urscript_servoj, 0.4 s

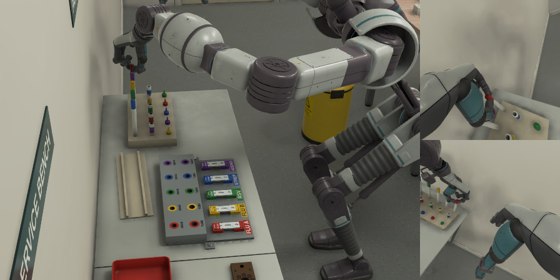R joints 143 52 -73 121 80 -97 66, 659 -160 283, 0 0 -100, 100 0 0, 119, tips 21 -14 152, 30 130 154, 6 130 155. L joints 135 39 -91 94 87 -56 17, 847 45 131, 4 -3 -100, -75 66 -5, 2, tips 24 -40 134, 27 -70 136, 9 -54 93. Torso joints 284. Camera 792 1739 1014, -10 -82 -57, -99 11 1
servoj([2.4931, 0.9122, -1.2821, 2.1071, 1.3917, -1.6849, 1.1548]) # right
rq_move(0) # right
set_thumb([0.021, -0.014, 0.152]) # right
set_index([0.030, 0.130, 0.154]) # right
set_middle([0.006, 0.130, 0.155]) # right
servoj([2.3630, 0.6823, -1.5805, 1.6433, 1.5173, -0.9845, 0.2957]) # left
rq_move(251) # left
set_thumb([0.024, -0.040, 0.134]) # left
set_index([0.027, -0.070, 0.136]) # left
set_middle([0.009, -0.054, 0.093]) # left
set_torso([0.284])

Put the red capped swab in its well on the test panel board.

servoj([2.3756, 0.6806, -1.5821, 1.6401, 1.5286, -0.9902, 0.2931]) # left
rq_move(255) # left
set_thumb([0.025, -0.045, 0.132]) # left
set_index([0.028, -0.065, 0.134]) # left
set_middle([0.009, -0.054, 0.086]) # left
